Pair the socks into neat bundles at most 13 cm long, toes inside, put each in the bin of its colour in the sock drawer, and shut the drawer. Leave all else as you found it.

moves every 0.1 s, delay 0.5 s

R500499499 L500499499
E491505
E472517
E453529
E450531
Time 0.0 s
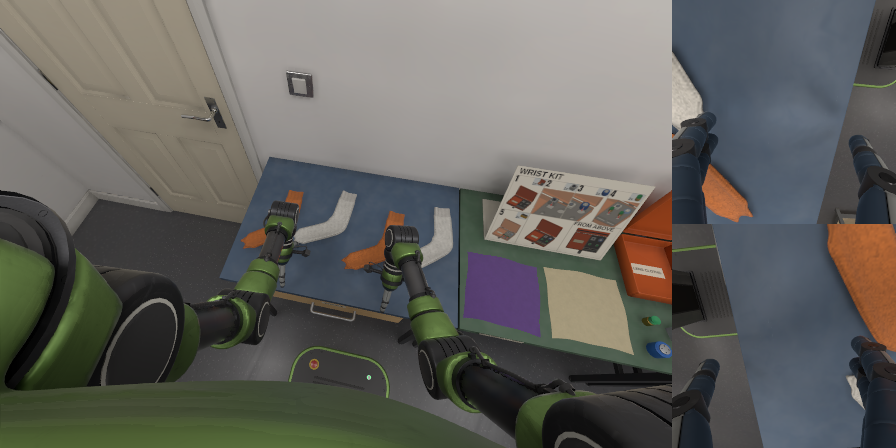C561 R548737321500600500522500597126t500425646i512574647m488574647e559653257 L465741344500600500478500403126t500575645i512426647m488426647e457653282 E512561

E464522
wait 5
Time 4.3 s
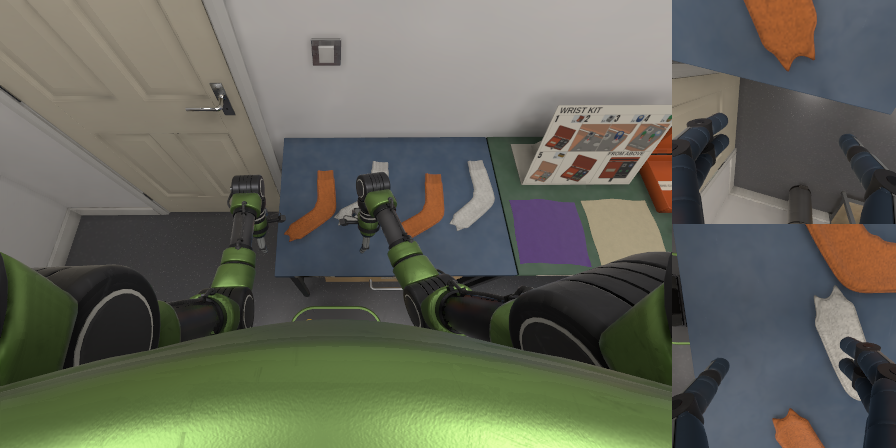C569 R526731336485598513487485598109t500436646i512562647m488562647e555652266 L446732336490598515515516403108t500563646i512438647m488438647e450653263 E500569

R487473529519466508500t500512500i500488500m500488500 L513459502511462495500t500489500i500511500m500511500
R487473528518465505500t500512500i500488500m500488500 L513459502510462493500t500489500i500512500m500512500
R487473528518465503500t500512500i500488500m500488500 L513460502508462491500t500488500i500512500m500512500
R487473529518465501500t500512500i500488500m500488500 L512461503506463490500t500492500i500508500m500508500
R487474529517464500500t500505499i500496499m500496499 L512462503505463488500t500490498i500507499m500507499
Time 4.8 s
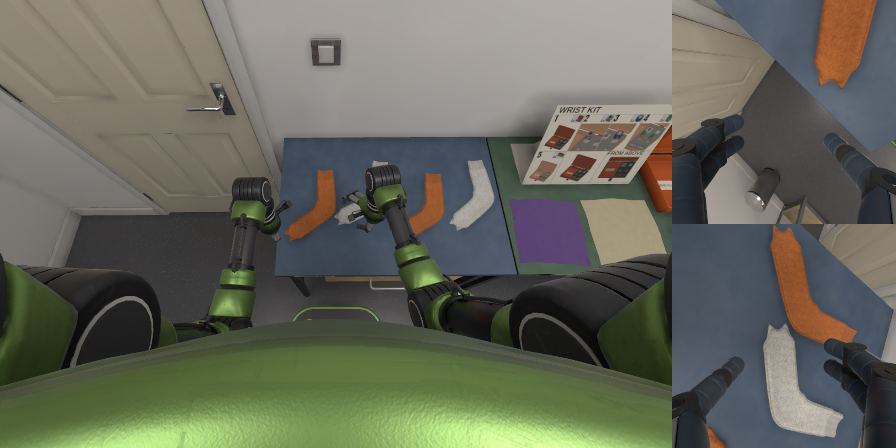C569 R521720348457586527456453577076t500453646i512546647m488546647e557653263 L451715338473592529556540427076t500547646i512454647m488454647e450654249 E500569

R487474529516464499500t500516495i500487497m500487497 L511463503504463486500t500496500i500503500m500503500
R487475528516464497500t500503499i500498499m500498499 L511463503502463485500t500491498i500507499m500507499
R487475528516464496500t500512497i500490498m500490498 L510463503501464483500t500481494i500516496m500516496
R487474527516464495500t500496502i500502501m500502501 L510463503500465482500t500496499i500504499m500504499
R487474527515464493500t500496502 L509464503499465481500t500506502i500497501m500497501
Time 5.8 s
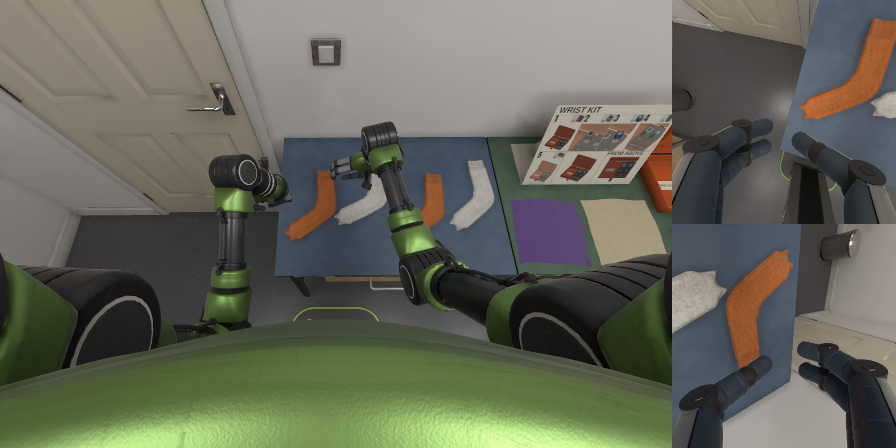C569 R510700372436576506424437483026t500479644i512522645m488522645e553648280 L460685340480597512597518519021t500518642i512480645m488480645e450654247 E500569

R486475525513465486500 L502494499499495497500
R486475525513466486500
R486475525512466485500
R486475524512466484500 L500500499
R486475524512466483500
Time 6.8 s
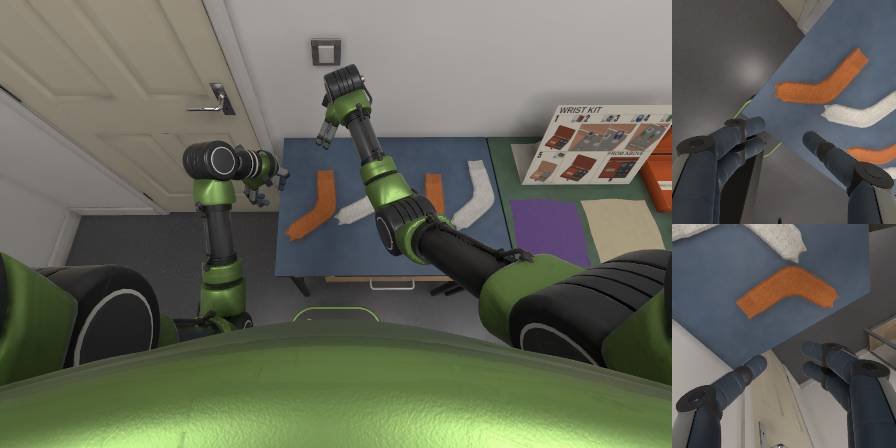C569 R500681393472595487469478408034t500474645i512525647m488525647e541634302 L465672341504600503581495559037t500527646i512473647m488473647e450654251 E500569

hold
hold
hold
hold
hold
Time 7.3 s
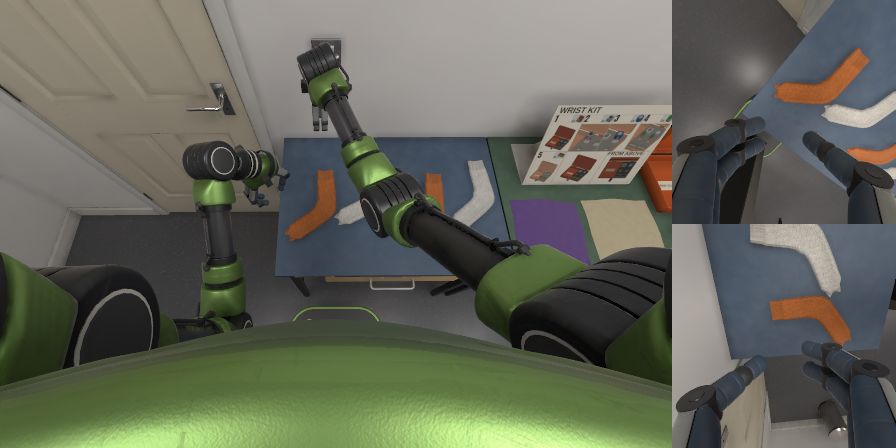C569 R496673402499600494506494400034t500474645i512525647m488525647e533626309 L465672341504600503581495559037t500527646i512473647m488473647e450654251 E500569

R502499498 L501499498
hold
hold
hold
R501499498
hold
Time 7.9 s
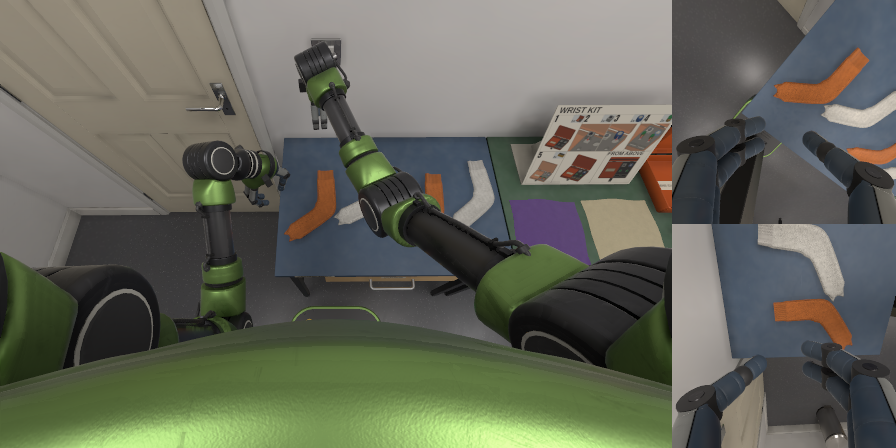C569 R495672402500600495508495400034t500474645i512525647m488525647e533626309 L464672341504600503581495559037t500527646i512473647m488473647e450654251 E500569

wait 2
R501501499 L501502499
R501506499e499505502 L501506499e500507501
R501512499e499511502 L501512498e500514501
R501519499e499519502 L501519498e500521502
R501524499e499523502 L501524499e500525501
R501530499e500526501 L501530499e500527500
R501532499e500527501 L501532499e500528499
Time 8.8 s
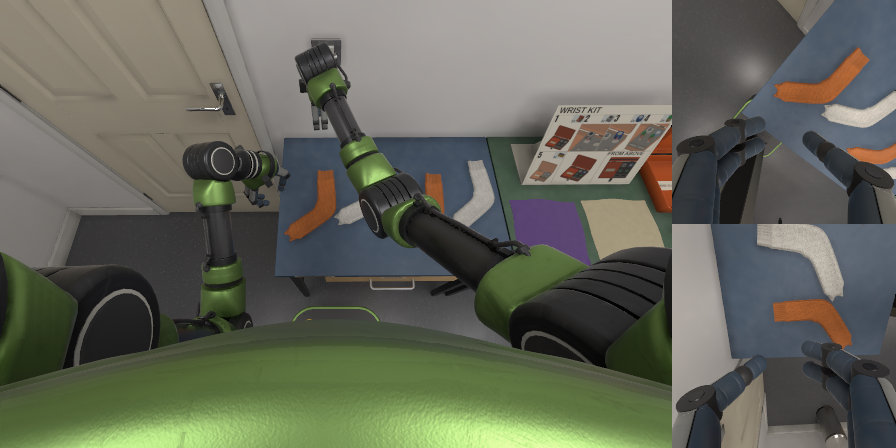C569 R496672402500600495508495400034t500474645i512525647m488525647e533626309 L465672341504600503581495559037t500527646i512473647m488473647e450654250 E500569

R501531498e500527501 L501531499e500528500
R501528498e499526501 L501528499e500528501
R501527498e499526501 L500527499e500527501
R500525499e499525502 L500526499e500527501
R501526499e499525502 L500527499e500527501
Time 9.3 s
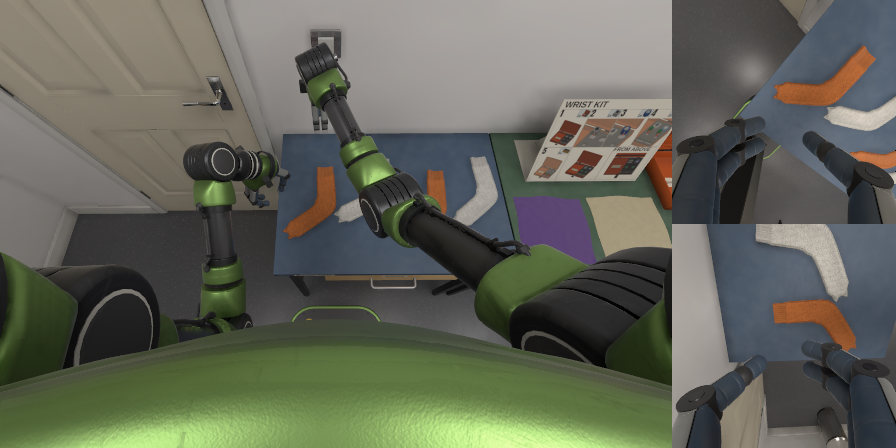C569 R496673402500600495508495400034t500474645i512525647m488525647e533626309 L465672341504600503581495559037t500527646i512473647m488473647e450654250 E500569

R501525499e499525502 L501526499e500527501
R501525499e499525502 L501525499e500527501
R501525499e499525502 L501525499e500527502
R501526499e499526501 L501526499e500527501
R501526498e499526501 L501526499e500527501
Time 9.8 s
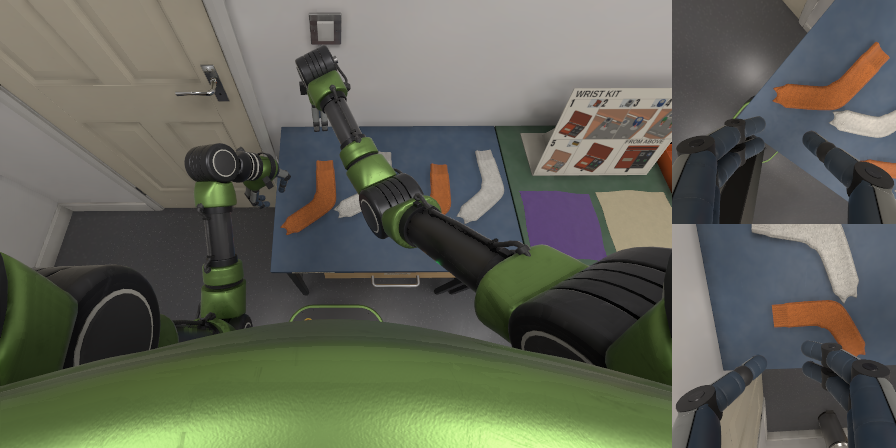C569 R496674402500600495508495400034t500474645i512525647m488525647e533626309 L465674341504600503581495559037t500527646i512473647m488473647e450654250 E500569

R501526498e499526501 L501525499e500527501
R500526499e499525501 L501526499e500527501
R500525499e499525502 L501525499e500527502
R500525499e499525502 L500526499e500527502
R501525499e499526502 L500525499e500527502
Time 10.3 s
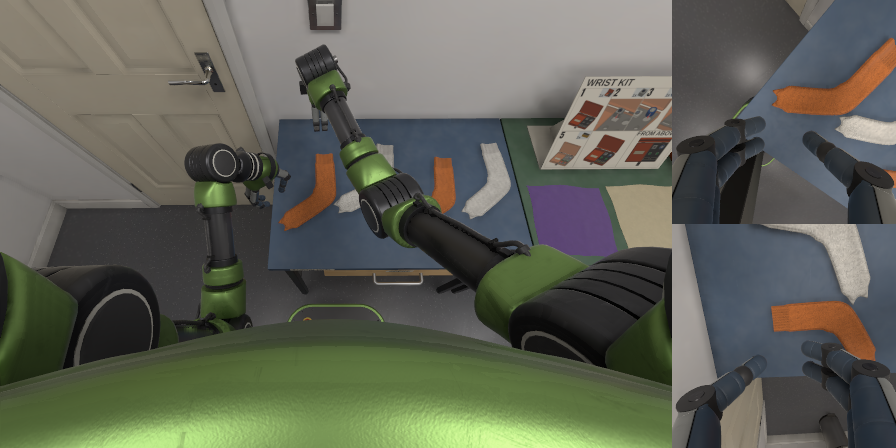C569 R496674402500600495508495400034t500474645i512525647m488525647e533626309 L465674341504600503581495559037t500527646i512473647m488473647e450654250 E500569

R501526499e500526501 L500526499e500528501
R501526499e500526501 L501526499e500528501
R501527499e500526501 L501527499e500528501
R501526499e499526501 L501527499e500528501
R501526499e499526502 L501526499e500528502
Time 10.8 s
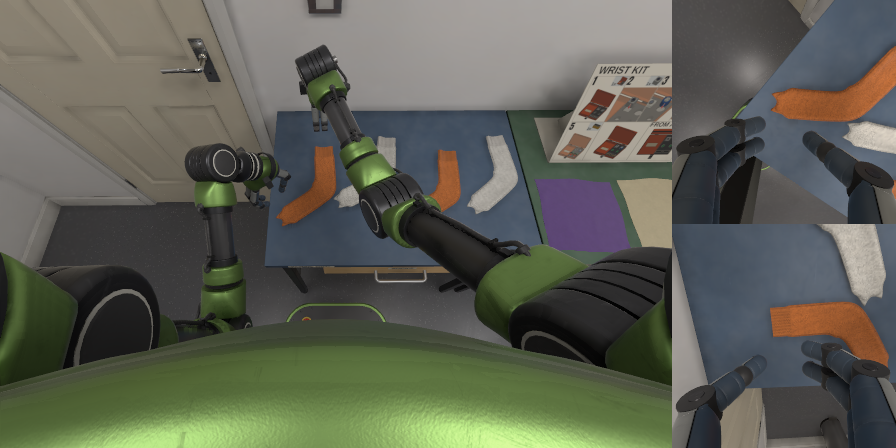C569 R496674402500600495508495400034t500474645i512525647m488525647e533626309 L465674341504600503581495559037t500527646i512473647m488473647e450654250 E500569

R501522499e499526502 L501523499e500528503
R501517499e499523502 L501517499e500525504
R501511499e499515502 L500511499e500517503
hold
hold
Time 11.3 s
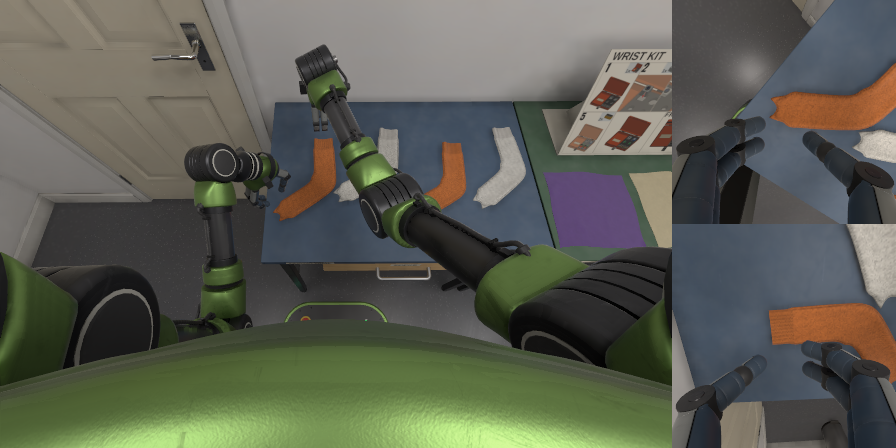C569 R496674402500600495508495400034t500474645i512525647m488525647e533626309 L465673341504600503581495559037t500527646i512473647m488473647e450654250 E500569

hold
R502518496 L503519499
R504535495500501500500 L505536498501501500500
R505547494 L506547498
R504545495 L505545498
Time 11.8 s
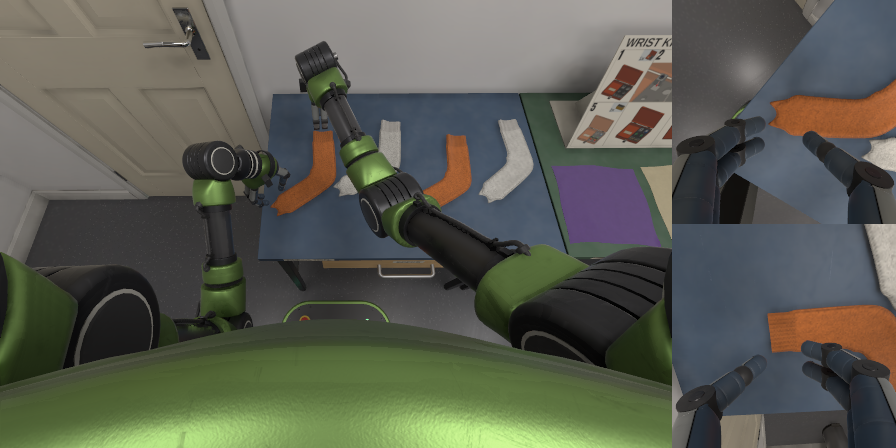C569 R496672402500600495508495400034t500474645i512525647m488525647e533626309 L465672341504600503581495559037t500527646i512473647m488473647e450654251 E500569

R503539496 L504539498
R502531497 L502531498
R501520498 L501520498
L501510499
Rt500498501
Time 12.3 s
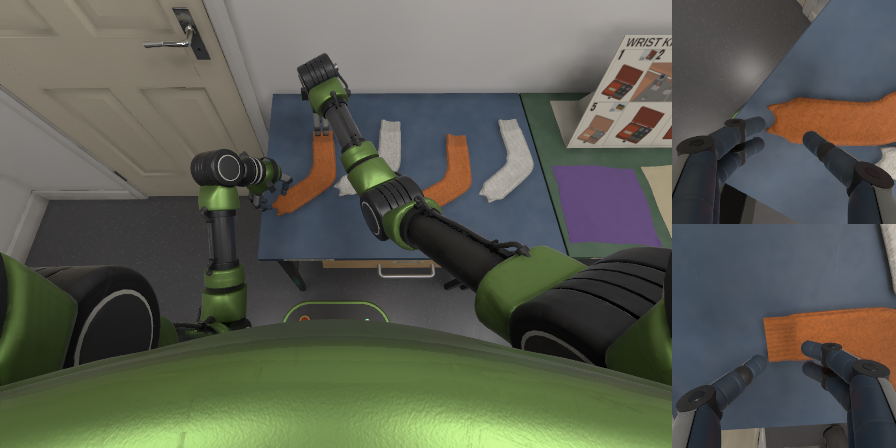C569 R496680401500600495507495400034t500474645i512525647m488525647e534627308 L466680341504600503581495558037t500527646i512473647m488473647e450654247 E500569

Rt500498501
hold
Rt500497501
R501508497t500503501i500495500m500495500 L501507500t500495500i500503501m500503501
R501505496 L502503500
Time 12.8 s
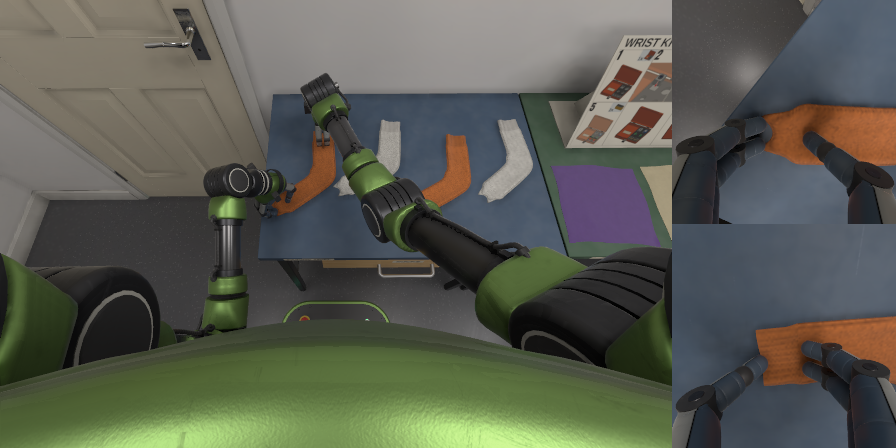C568 R497690402500600496507496400033t500475645i512525646m488525647e534628309 L466690342504600504581495558036t500528646i512475646m488475646e450654245 E500569

R501503495 L503502501t500495500
R501503494t500504500i500495500m500495500 L504502502t500495500i500504501m500503501
R501503493t500504500i500495500m500495500 L504502502t500495500m500504501
R502504493t500504500 L504502501t500495500i500504501
R502503493t500504500i500495500m500495500 L504503501t500495500i500505500m500504500
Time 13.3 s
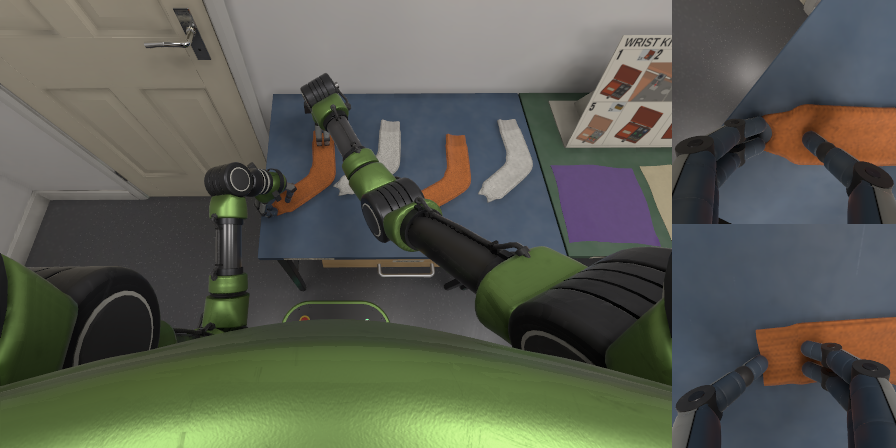C568 R497690402500600496507496400031t500476645i512524646m488524646e534628309 L466690342503600504581495558035t500526646i512474646m488474645e450654246 E500569

R501503494t500504500i500496500m500496500 L504503501t500495500i500505500m500505500
R501503494i500496500m500496500 L504503501t500495500i500505500m500505500
R501503495t500503500i500496500m500496500 L504503501t500495500i500505500
R501503495t500503501i500496501m500496501 L503503501t500495500i500504500m500504500
R501503495t500503501i500496501m500496501 L503503501t500495500i500504500m500504500
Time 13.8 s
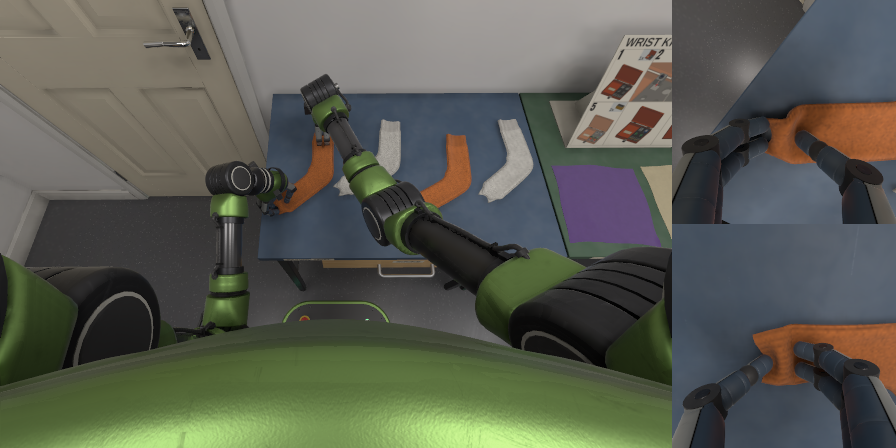C569 R497690400500600496507496400019t500481645i512517646m488517646e534629307 L467690342504600503581495558024t500519646i512478647m488478646e450654246 E500569

R501504495t500503500i500496500m500496500 L503503501t500495500i500504500
R502504495t500505500i500495500m500495500 L503503501t500495500i500504500m500504500
Rt500505500i500495500m500495500 Lt500496500i500504500m500504500
R501504496 Lt500496500i500504500
R501498497t500504500i500495500m500495500 L501497499t500496500i500504500m500504500
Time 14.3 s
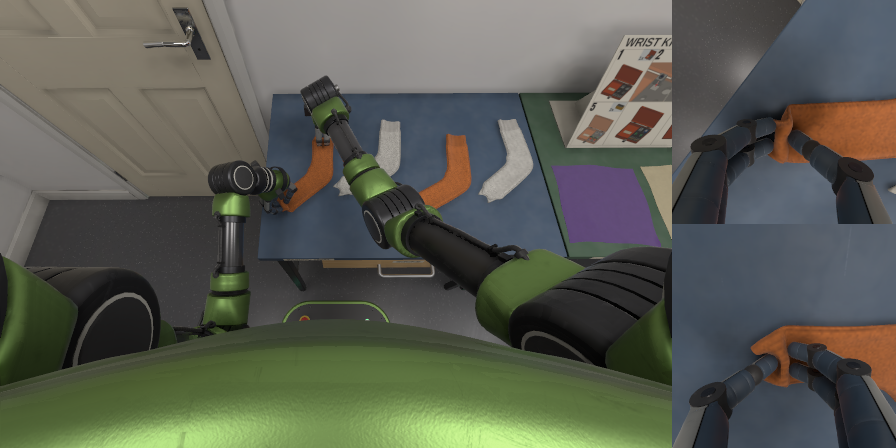C569 R497690399500600495507495400009t500485645i512512646m488511646e534630305 L469690343504600504581494558011t500512645i512484646m488483646e450654246 E500569

R501487497t500505500i500495500m500495500 L501486499t500501500i500504500m500504500
R504473497t500501500i500495500m500494500 L503472498i500505500
R507459497t500508496i500494497m500494497 L507458497t500502500i500506500m500505500
R512450495t500521488i500483491m500483491 L511450494i500506500
R516446493t500532480i500475485m500475485 L516446492i500506499m500505500
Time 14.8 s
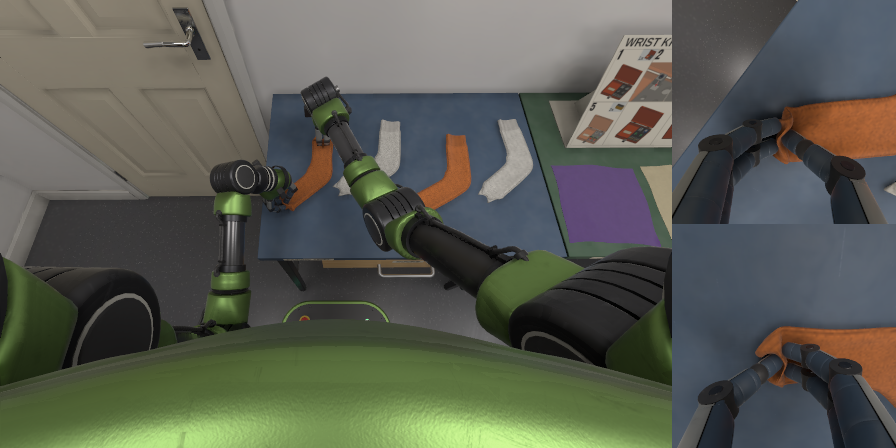C569 R497690398500600495507495400000t500490646i512506647m488506647e535631305 L469690344504600504581494558000t500506645i512489646m488488646e450654247 E500569

R518443492t500534477i500473484m500473483 L518444492i500507499m500505500
R518443492 L519443492m500506500
R515452494 L516453493i500503499m500504499
R510469496 L510469495t500484493i500512494m500511495
Lt500472484i500521488m500519489
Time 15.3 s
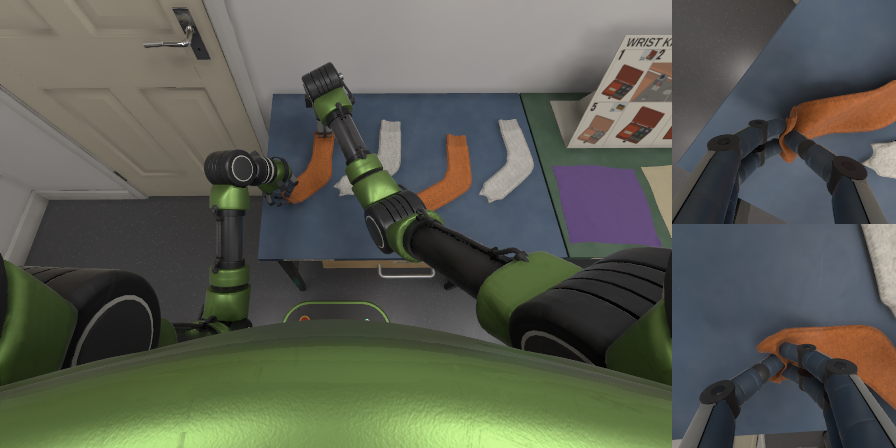C569 R499677396500600495507495400000t500491646i512504647m488503647e536632303 L472677342504600504581494558000t500509646i512494648m488493647e450654248 E500569

R502495498 Lt500465476i500528482m500526483
hold
Lt500467477i500527483m500525484
hold
hold
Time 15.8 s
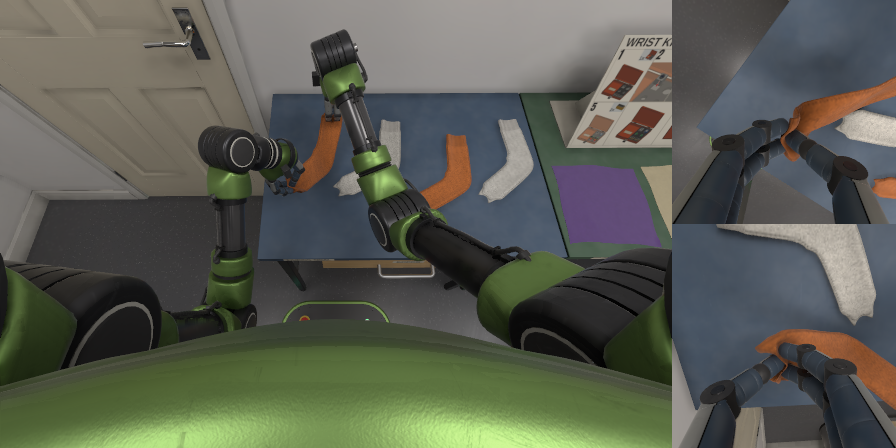C569 R505659394500600495507495400000t500492645i512503647m488503647e537632304 L477659340504600504581494558000t500509646i512496648m488496647e451653256 E500569

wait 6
B500498500
B500491500
B500480501
B500467501
B499455501
B499446501
B499439501
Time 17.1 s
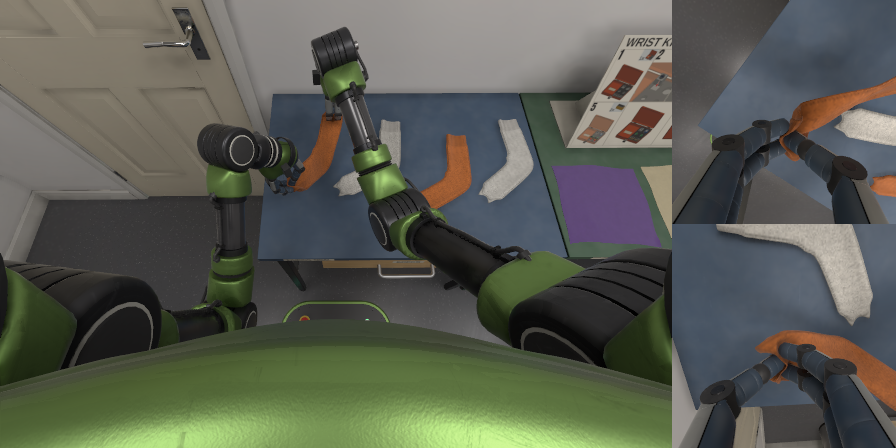C569 R505658394500600495507495400000t500492645i512503647m488503647e538632304 L478658340504600504581494558000t500508645i512497647m488497646e451653257 E500569

B499435501
B499433501
B500433501
B500435501
B499441501
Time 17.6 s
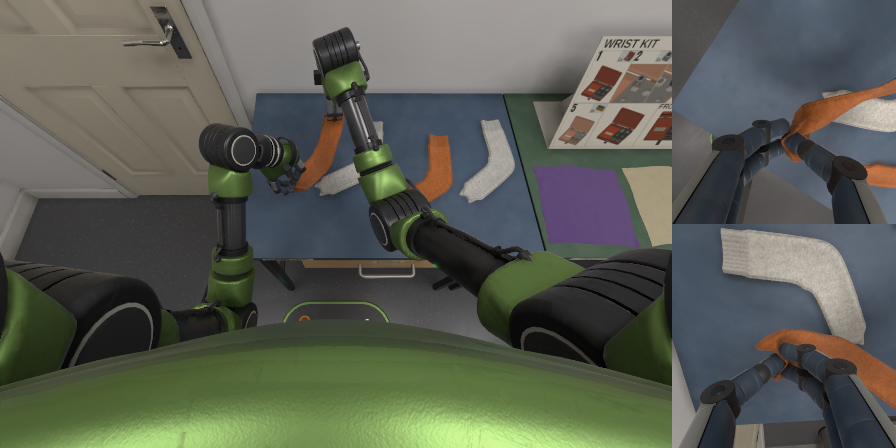C569 R506659394500600495507495400000t500492645i512503647m488503647e539632304 L479658339504600504581495558000t500508645i512497647m488497646e452653257 E500569

B499449501
B499458501
R497499498500500499500 B500468501
B500481501
hold
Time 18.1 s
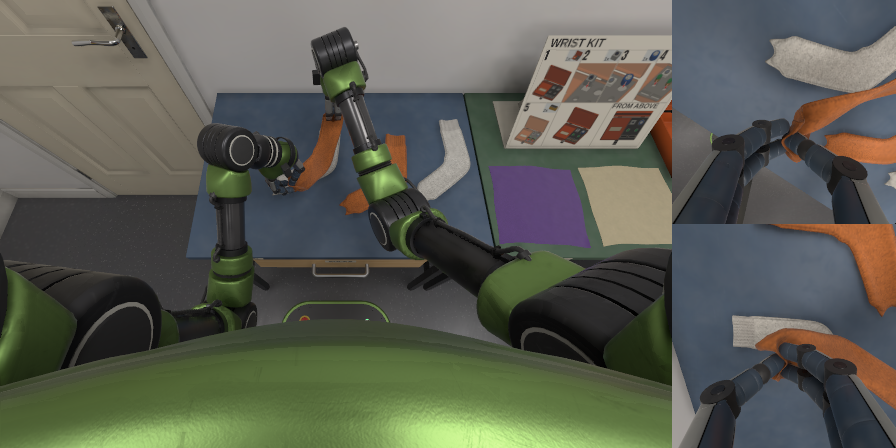C569 R505658394500600495507495400000t500492645i512503647m488503647e537632304 L477658340504600504581495558000t500508645i512497647m488497646e451653257 E500569

hold
R497499499
hold
hold
hold
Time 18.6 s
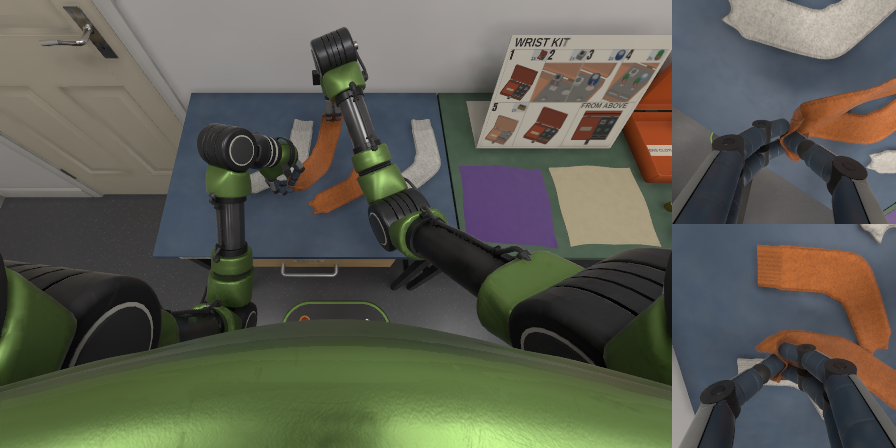C569 R504658394500600495507495400000t500492645i512503647m488503647e536632304 L477658340504600504581495558000t500508645i512497647m488497646e449653258 E500569

hold
hold
hold
R517501495508501502500 L513501498500501500500
R534504492515503503500 L527503497500503500500
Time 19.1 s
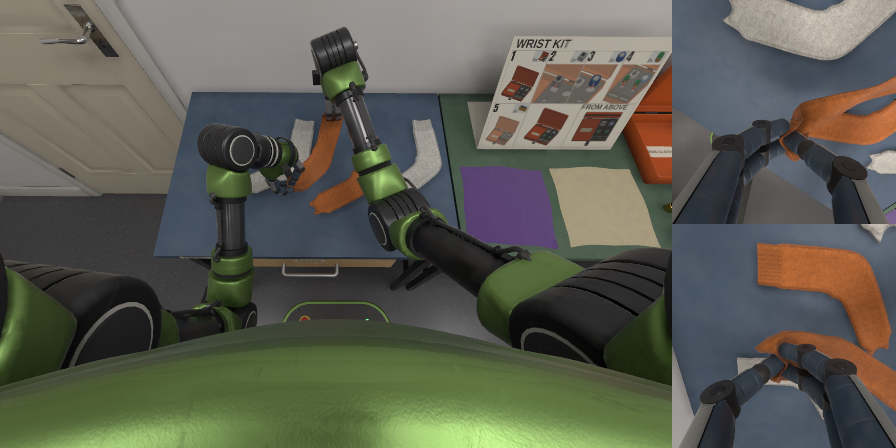C569 R506658394501600495507495400000t500492645i512503647m488503647e538632304 L478658340504600504581494558000t500508645i512497647m488497646e452653257 E500569

R549506488521504504500 L539505496500504500500
R554506487524505505500 L544505495500505500500
R555506487524505505500 L544506495500505500500
R554506487525505505500 L543506496500505500500
R553507487524504505500 L542507496500505499500
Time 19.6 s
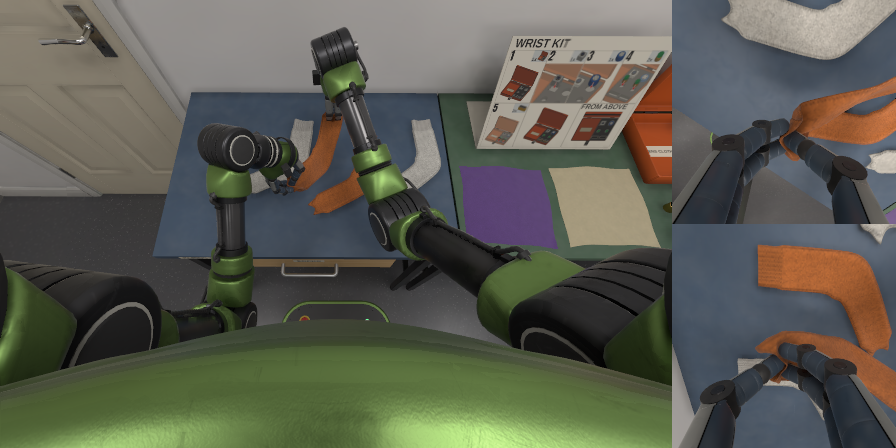C569 R506658394500600496507496400000t500492645i512503647m488503647e538633303 L478658339504600504581495558000t500508645i512497647m488497646e452653257 E500569

R551508487523504504500 L541508496500505499500
R542515490516504503500 L533515497
R530524494507503502500 L524523498500503500500
R512532499495502500500 L509532501
R499536504485501498500 L497536504
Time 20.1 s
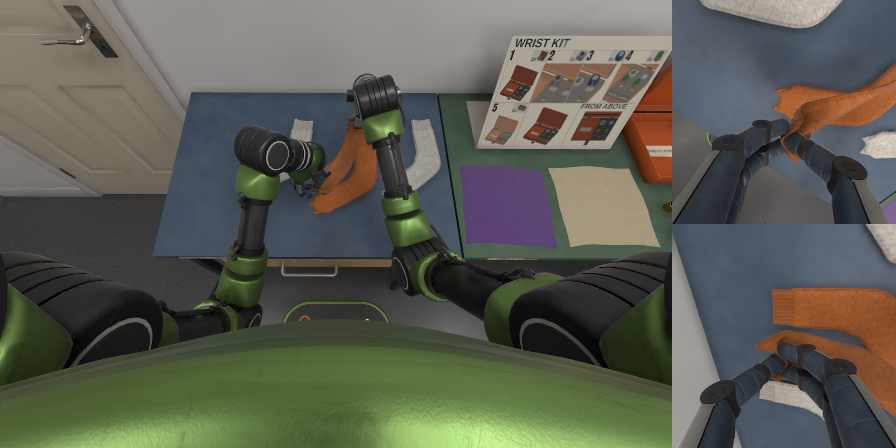C569 R526661390495596527500527404000t500492645i512503646m488502647e551647282 L494661338504600503585495553000t500508645i512497647m488497646e453653259 E500569

R488534508479500497500 L488535506
R483531509476500497500 L483533507
R482529510476500497500 L482530507501500499500
R482528509476500496500 L482530507
R483528509477500496500 L483530507
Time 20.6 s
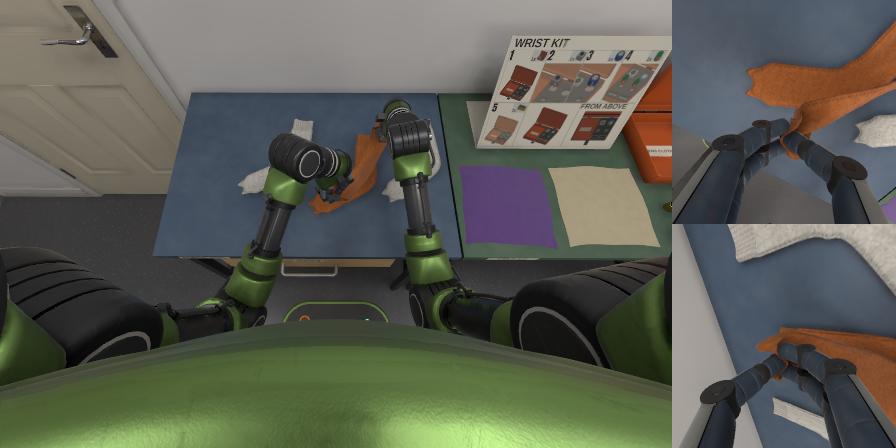C569 R541668387493589544494544410000t500492645i512503646m488502647e557652265 L506668338504600502588496548000t500508645i512497647m488497646e454653260 E500569

R484527508478500496500t500533478m500474484 L484529506t500468478i500527484m500525485
R488519508485500497500t500525485i500482489m500482489 L486521503t500476485i500519489m500517490
R494510507t500510495i500495496m500495496 L489511499t500490495i500506496m500505497
R498502506t500491500i500513500m500514500 L492503496t500509500i500487500m500487500
R500500506499500500500t500497500i500506500m500507500 L493499495t500503500i500494499m500494500
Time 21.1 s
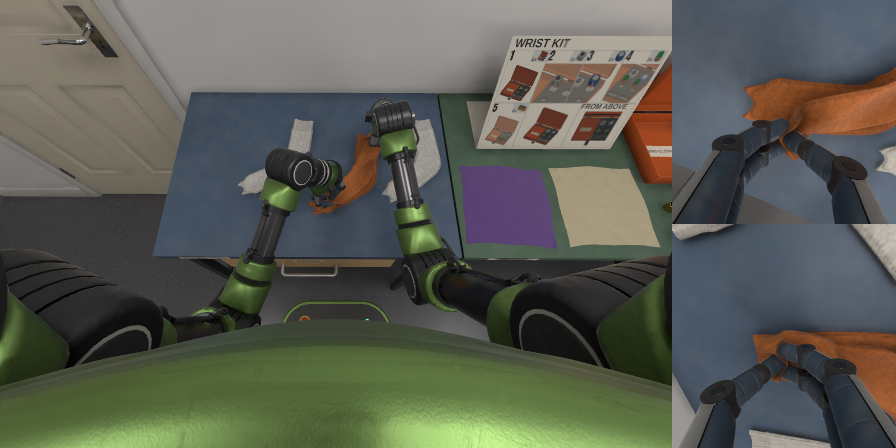C569 R536682390496599515495515401000t500492645i512503646m488502647e554648281 L501681340505600503588495548000t500508645i512497647m488497646e452654255 E500569

R500499507t500487501i500514500m500515500 L493499495t500512501i500485500m500485501
R500497507t500484501i500516500m500518500 L493497496t500505500i500494500m500494500
R500485504501500500500t500486500i500515500m500517500 L495486497t500511500i500488500m500488500
R501471501502500501500t500492500i500509500m500509500 L498473498t500516500i500484500m500484500
R501459499506500501500 L500464499501500498500t500517500i500483500m500483500
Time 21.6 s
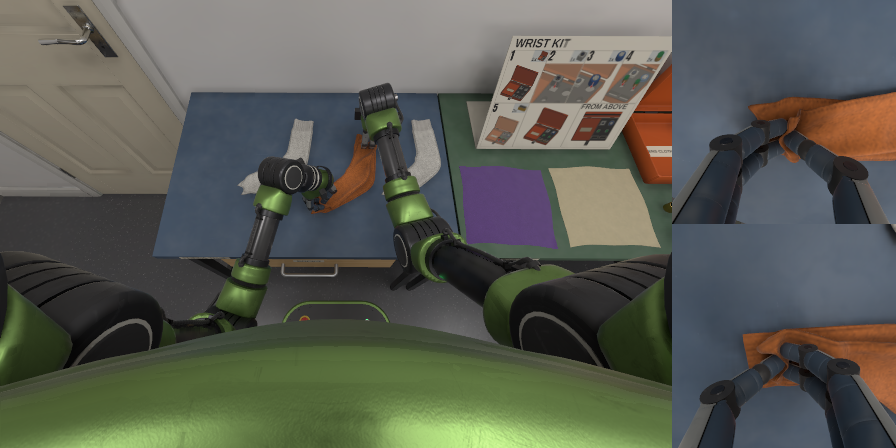C569 R532689393500600495495495400000t500492644i512506646m488505646e550641294 L496689342505600503588494548000t500509645i512494647m488494646e451654252 E500569

R501457498508500502500m500499500 L502464499502500497500
R500468498508500501500 L501474499
hold
hold
hold
